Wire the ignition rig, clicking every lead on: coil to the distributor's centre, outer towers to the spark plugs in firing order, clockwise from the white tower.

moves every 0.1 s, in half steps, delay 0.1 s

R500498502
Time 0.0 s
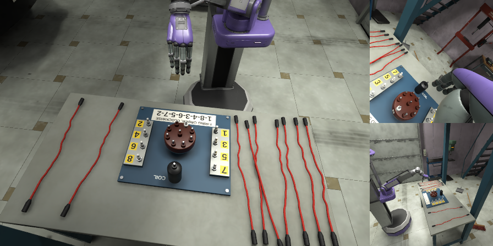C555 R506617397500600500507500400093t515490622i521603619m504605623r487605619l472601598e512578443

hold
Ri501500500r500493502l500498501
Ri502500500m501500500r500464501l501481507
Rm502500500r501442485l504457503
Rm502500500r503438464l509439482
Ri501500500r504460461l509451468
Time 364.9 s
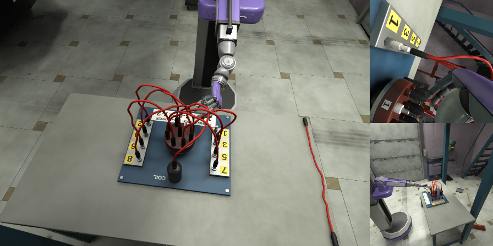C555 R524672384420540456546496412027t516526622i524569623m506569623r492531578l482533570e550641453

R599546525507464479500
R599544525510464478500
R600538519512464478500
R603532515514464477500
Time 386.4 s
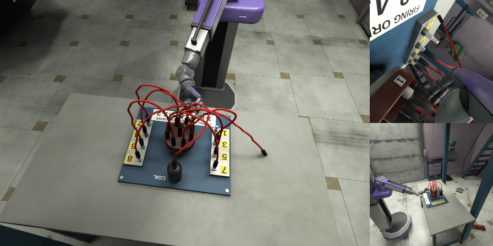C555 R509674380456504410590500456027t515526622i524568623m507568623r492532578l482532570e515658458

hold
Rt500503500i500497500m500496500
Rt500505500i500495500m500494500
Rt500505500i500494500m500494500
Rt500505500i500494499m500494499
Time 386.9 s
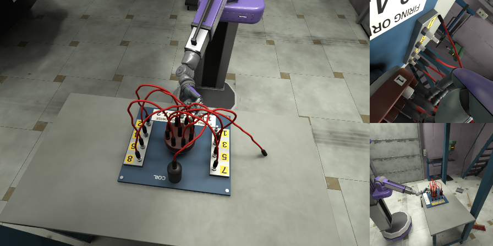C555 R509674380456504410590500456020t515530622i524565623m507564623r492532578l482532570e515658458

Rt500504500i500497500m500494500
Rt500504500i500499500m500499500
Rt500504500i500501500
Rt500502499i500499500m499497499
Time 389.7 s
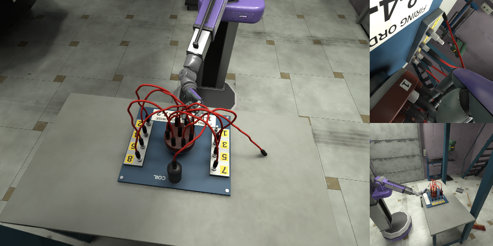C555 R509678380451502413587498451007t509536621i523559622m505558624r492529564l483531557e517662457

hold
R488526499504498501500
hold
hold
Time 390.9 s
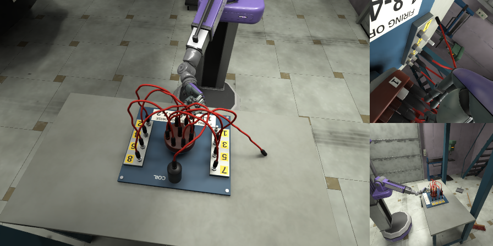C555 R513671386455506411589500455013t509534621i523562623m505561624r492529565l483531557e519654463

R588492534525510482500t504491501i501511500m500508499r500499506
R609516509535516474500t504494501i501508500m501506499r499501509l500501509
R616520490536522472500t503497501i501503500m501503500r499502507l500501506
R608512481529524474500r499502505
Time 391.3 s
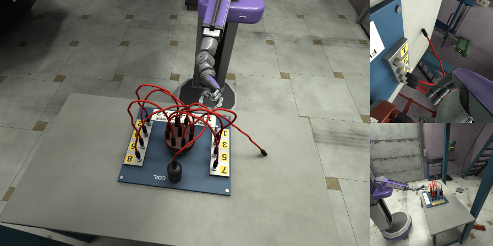C555 R534673389449532420583496445030t513526622i524572623m506569623r492529574l483531565e540645466

R589504481521524481500t501501500i500498500r500501503l500501502
R561500486514518487500t501501500i500498500r500501503l500501502
R530502495506508493500i500497500l500501505
hold
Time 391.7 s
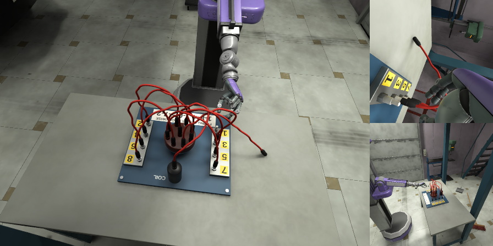C555 R548674387443546432575495434028t514527622i524570623m506569623r492531577l482532567e553640462

hold
R498500501500500500500l500500501
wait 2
R507496498502502499500
R517496496507504496500
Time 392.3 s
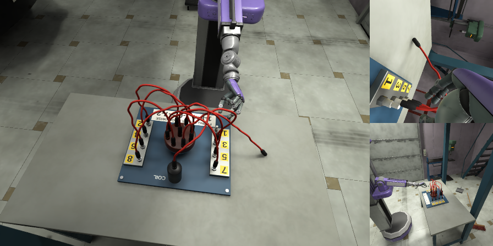C555 R548675387443547432575495434027t515527622i524568623m506569623r492531579l482532570e554640461

R524498496510504492500
R539500493513506489500
R559500488516512485500
R567502486516518487500
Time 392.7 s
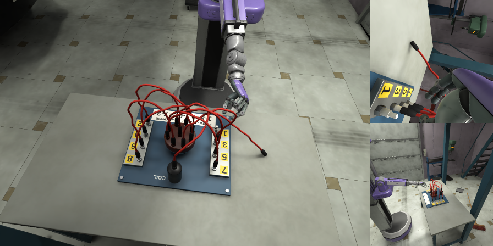C555 R554675386443554438572496431027t515527622i524568623m506569623r492531579l482532570e560638458

R562502484513522489500
R556502481506526491500
R555502477502530492500
R559504471496534493500
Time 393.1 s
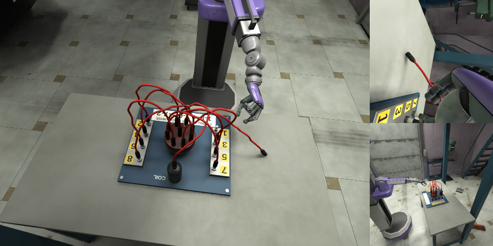C555 R567676382439564453560498420027t515527622i524568623m506569623r492531579l482532570e575635451

R566508465493540494500
R572514458489544495500
R574522452487544495500
R566532450487544495500
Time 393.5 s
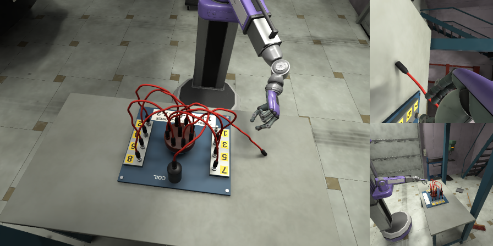C555 R583679374430565471530490405027t515527622i524568623m506569623r492531579l482532570e602640435

R555536452487540495500
R544534457488534497500
R534530463490530498500
R524526471492524498500
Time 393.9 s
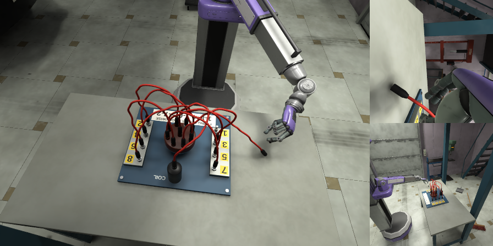C555 R593685366426565484505482402027t515527622i524568623m506569623r492531579l482532570e616648423

R515520479494518499500
R509510490
R503502497
R500498502500500500500
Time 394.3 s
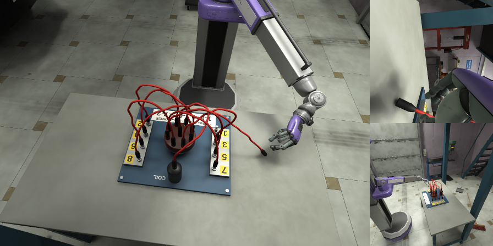C555 R598690361425565492492478403027t515527622i524568623m506569623r492531579l482532570e624653415

hold
R498498501
R492504498504494499500
R489514495511488499500
R485520494515484498500
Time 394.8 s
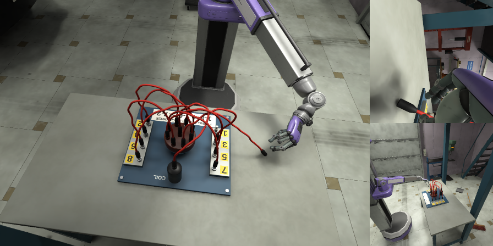C555 R597691361425565491494480402027t515527622i524568623m506569623r492531579l482532570e623653415

R485522494515482498500
R480526497511488499500
R476530498
R478526499
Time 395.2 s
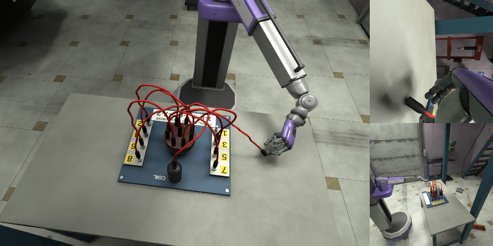C555 R593698359426567490504489401027t515527622i524568623m506569623r492531579l482532570e616656414

R482518500
R490506500
hold
hold
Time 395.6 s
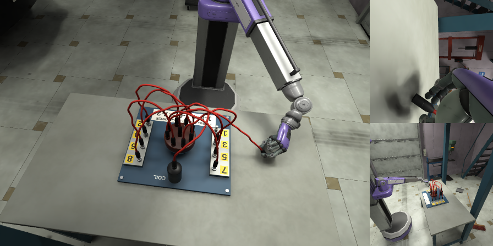C555 R591701359426567490504489401027t515527622i524568623m506569623r492531579l482532570e614659413

Rt500501500i500499500m500498500
Rt500504500i500495500m500494499
Rt500505500
Rt500505500i500494500m500494500
Rt500504500i500494499m500495500
Rt500504500i500495499m500496500
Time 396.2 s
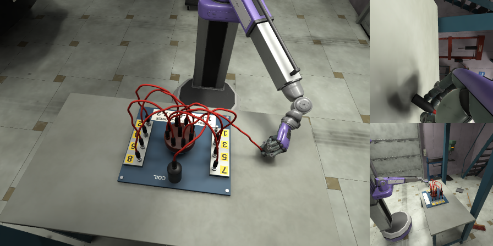C555 R591701359427567490504489401017t515531622i524563623m506563623r492531579l482532570e614659413

Rt500504500i500495499m500495500
Rt500499500i499500500m500495500
Rm500497500
Rt502511496i499496499m500497498r500500498l500500499
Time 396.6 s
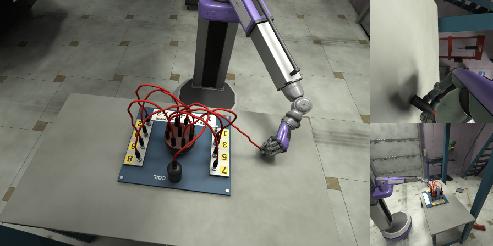C555 R591701359427567490504489401012t514532623i524560622m506558623r492531579l482532570e614659413

Rt503523491i499490497m499493496r500499496l501499497
Rt503525490i498489497m499491495l501499496
Rt502520492i498490497r500499496l502499496
Rr500499496l502499496
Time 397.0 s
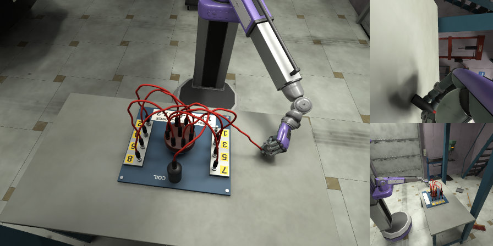C555 R591701359427567490504489401009t515535622i524560622m506557623r492531575l483531567e614659413

Rt503520492r500499496l501500496
Rr500499496l501499496
Ri498489497r500499496l501499496
Rr500499496l500500496
hold
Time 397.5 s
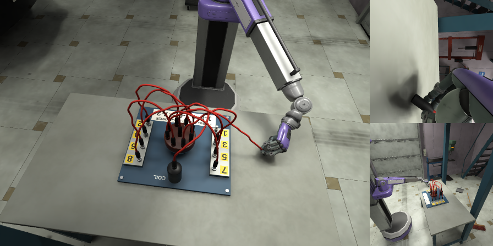C555 R591701359427567490504489401009t515534622i523559622m506557622r492529570l484530560e614659413

Rr500499496
R498480501500498500500r500500496l500501498
R493460502
R476444513499496506500
R455440524498492516500r500500497
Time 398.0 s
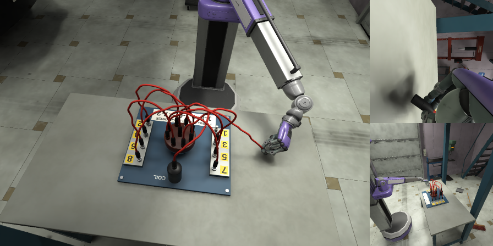C555 R590697359427567489505489401009t514534622i523559622m506557622r492528566l483531557e614655414

R431450538496488526500
R412462548495484536500
R404470554496480540500t503523490i499488496m500490495
R404470556496480542500t504526488i498487496m499488494
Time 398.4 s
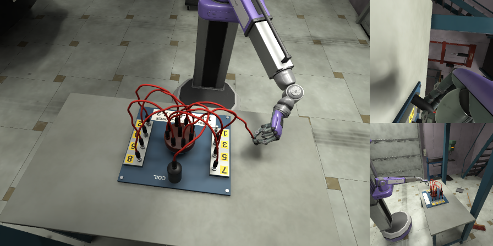C555 R577686365417553481515489402009t514534622i523559622m506557622r492528564l483531556e603651424

R404470554496480540500m499488494
R409472552499482539500t504528486i497485495m499487493
R419476546500484533500t504528487
R431482538499488529500
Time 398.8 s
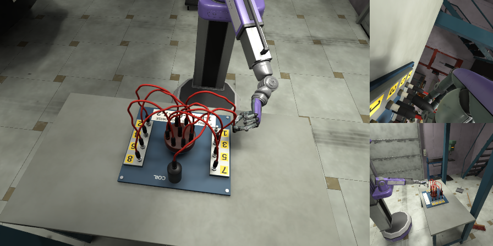C555 R556679376409527467532493406008t514535622i523560622m506557622r492528564l483531556e586654441

R446498526501492521500
R459514515501496513500
R478514507500498506500
hold
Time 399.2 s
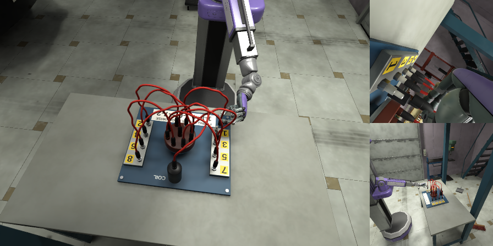C555 R544679381409512461540500408008t514535622i523559622m507557622r492528564l483531556e574658449

R498498501
hold
hold
R498502501
R498506501
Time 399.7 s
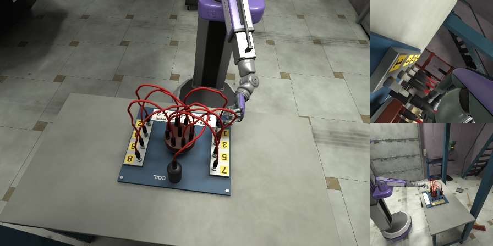C555 R544679381409511461540500408008t514535622i523559622m507557622r492528564l483531556e574658448

R498508501
R498508501
R498508501
R498510501
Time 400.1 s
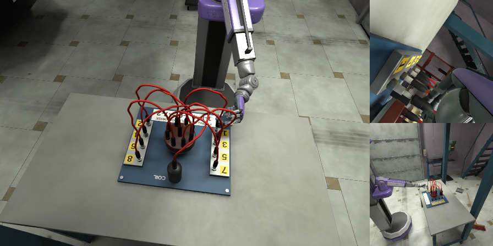C555 R543681381409511461540500408008t514535622i523559622m507557622r492528564l483531556e574660448

R498508501
hold
hold
R500506502498500500500
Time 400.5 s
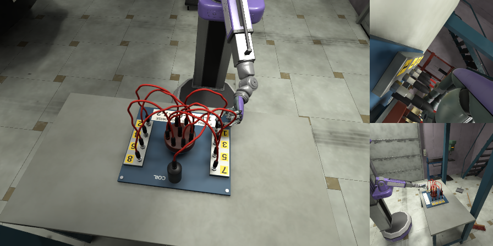C555 R543682381409511461540500408008t514535622i523559622m507557622r492528564l483531556e573662448

R500512502t507541474i496477491m498479488r500501499l501500502
R501518502t512552457i494468484m497471480
R500524502500500500500t513552456i494467484m497470480
R498524500i493467483
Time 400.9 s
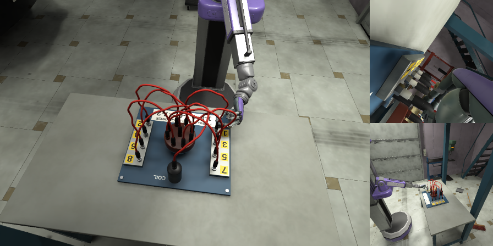C555 R544685381409510460540499408007t513536621i524559622m506557622r492529565l484532557e574664448

R498526500500498498500t514552455m498469479l500500501
R497528503500490498500t515553455i493467483
R499532506502484499500
R501528502502496499500i493466482m498468478
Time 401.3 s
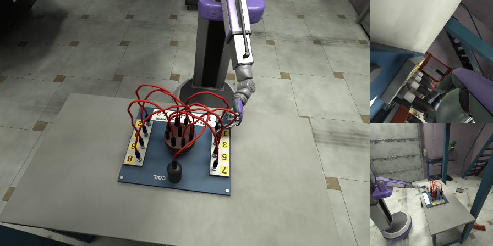C555 R544687381411508456544498410007t511536621i524558622m505557623r492529565l483531557e573667449

R505528497505512497500
R504528493505522497500
R502526492505522497500t518555454m498467478
R500524498505506497500
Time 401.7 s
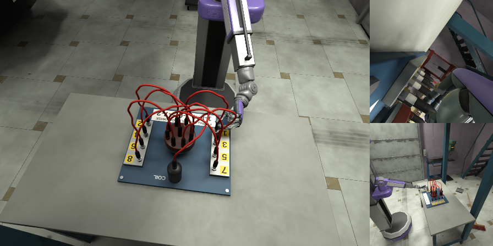C555 R544688381407509464536498407007t507534621i523556622m505556623r492529565l483531557e575668446

R499522506503488497500
R499522506503488497500
hold
hold
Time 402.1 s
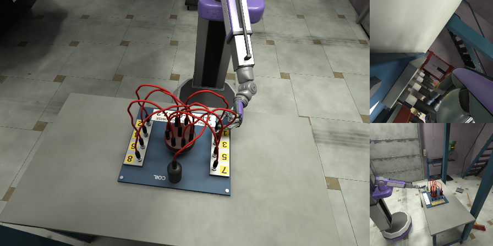C555 R544688381409509460540498408007t506534621i523556621m505556623r492529565l483531557e574668447

R497512503504500499500t516549469i495476489m499475484
R497502505t505519494i499491497m500491496r500500499l501500500
R497494505t500499500i499500500m500501500r500500501l501500500
R497486505i499500500r499500500l499500500
R508474510t498499499i499499500m500500499r500500499l499500500
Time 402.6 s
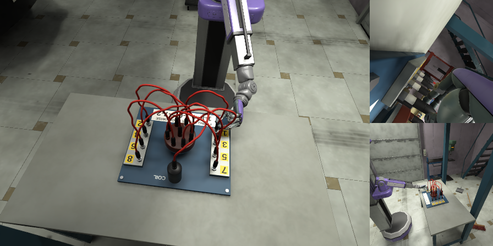C555 R544687381409510460540499408010t507533622i524558622m506558624r492529565l483531557e574667448

R523462516t499499499i500499500m500500499r500500499
R541456527500498500500t499496500i500501501m500503500l501500500
R553454536t503495500i500506501m500506500r500500504l501499504
R552454554500494500500t506495501i500510501m500509500r499501507l500500509
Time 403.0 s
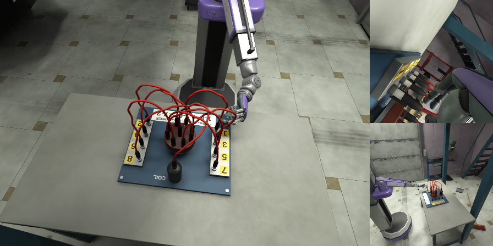C555 R549681384409510460540499408012t506531621i523558622m506558623r492529564l482531556e578660451

R547458567500492500500t507496501i500510501m500508500r499501506l500500506
R539464567500490500500t506498501i500506500l500501508
R531470559500492500500r500501503l500501505
R521476547500494500500t502500500m501501500r500501503
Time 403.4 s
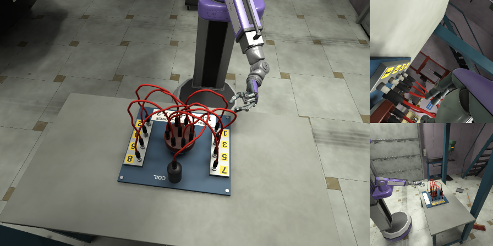C555 R560671398412511454546499411027t513526622i523569623m506568623r492530572l482531565e584650468

R516482535500494500500r500501503
R508490518r500501503l500501502
Rl500501502
Rl500501502
